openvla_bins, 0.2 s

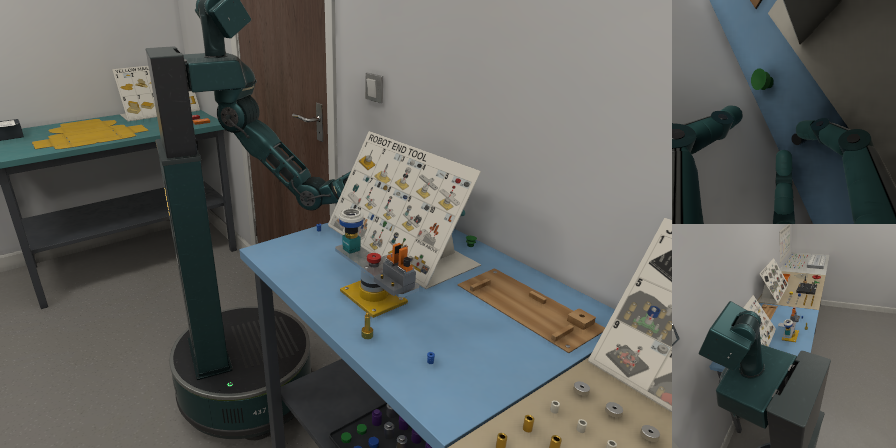R 310 -12 1466, 54 84 -2, -60 40 70, 53, tips 0 -56 152, 20 12 152, -21 12 153. Base. Camera 1529, -2 -90 -44

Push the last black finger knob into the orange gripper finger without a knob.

130 136 131 127 128 127 90 128 128 128 128 128 128 128 128 128 128 128 128
